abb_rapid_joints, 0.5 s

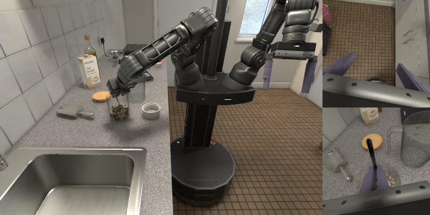R joints -34 56 -88 99 -4 67 103, 325 -530 112, -56 -44 -70, -62 79 0, 8. L joints -74 6 -51 106 -22 55 20, 518 100 244, 41 -7 -91, -17 -99 0, 110. Torso joints 574. Camera 1066 -309 506, -85 -1 -53, -1 100 0
T_ROB_R: MoveAbsJ [-33.8,55.8,-88.2,99.5,-3.7,67.2,102.6], vmax, fine, tool0;
T_ROB_R: g_MoveTo 7.8;
T_ROB_L: MoveAbsJ [-73.8,6.1,-51.2,105.6,-22.2,54.9,19.6], vmax, fine, tool0;
T_ROB_L: g_MoveTo 110.0;
Set_torso [574.0];

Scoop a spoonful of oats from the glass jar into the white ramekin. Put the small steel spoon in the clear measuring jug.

T_ROB_R: MoveAbsJ [-37.4,43.8,-93.3,101.6,-2.2,65.4,96.6], vmax, fine, tool0;
T_ROB_R: g_MoveTo 0.1;
